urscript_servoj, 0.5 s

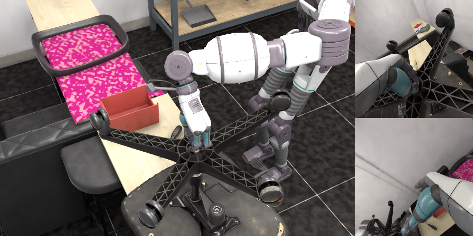R joints 81 62 -21 137 -107 81 -50, 548 -176 730, 40 85 -33, 83 -49 -26, 119, tips 21 -14 152, 30 130 154, 6 130 155. L joints 122 47 -112 73 73 -103 118, 801 511 426, 1 -2 -100, 12 -99 2, 5, tips 21 -46 153, 33 -70 154, 9 -71 154. Torso joints 532. Camera 1181 1246 1388, -28 -64 -72, -90 43 -3
servoj([1.4154, 1.0891, -0.3665, 2.3878, -1.8640, 1.4199, -0.8807]) # right
rq_move(0) # right
set_thumb([0.021, -0.014, 0.152]) # right
set_index([0.030, 0.130, 0.154]) # right
set_middle([0.006, 0.130, 0.155]) # right
servoj([2.1377, 0.8161, -1.9518, 1.2676, 1.2654, -1.7979, 2.0565]) # left
rq_move(245) # left
set_thumb([0.021, -0.046, 0.153]) # left
set_index([0.033, -0.070, 0.154]) # left
set_middle([0.009, -0.071, 0.154]) # left
set_torso([0.532])

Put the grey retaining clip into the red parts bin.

servoj([1.4165, 1.0873, -0.3681, 2.3864, -1.8652, 1.4202, -0.8813]) # right
servoj([2.1263, 0.8174, -1.9497, 1.2692, 1.2617, -1.7905, 2.0624]) # left
set_thumb([0.021, -0.046, 0.154]) # left
set_index([0.034, -0.071, 0.154]) # left
set_middle([0.009, -0.071, 0.155]) # left
